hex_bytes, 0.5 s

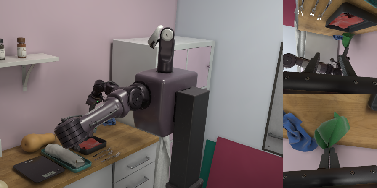R -292 688 1930, -28 91 31, -51 13 -85, 2. L -238 654 1528, 24 34 91, -97 0 25, 50. Base. Camera 1708, 2 27 96, 100 -6 0

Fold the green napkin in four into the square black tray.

8258027137D77C4844F8C8008008008008008008C3800800800
